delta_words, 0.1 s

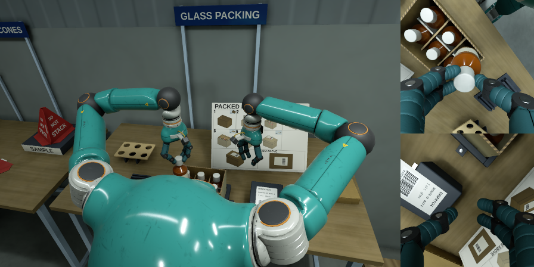R 144 646 751, 0 100 3, -49 -3 87, 25, tips 0 -21 146, 12 21 147, -12 20 147. L -116 593 709, 1 100 0, -85 0 -53, 17, tips 0 16 145, 12 -16 146, -12 -20 146. Base. Camera 1681, -4 57 82, 100 6 0

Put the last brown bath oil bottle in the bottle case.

R right 0 close 1t500500500i500500500m500500500 L right 1 down 25 near 2 tipaway 1 tipright 1 close 14t500479489i500518493m500518493 B500500500
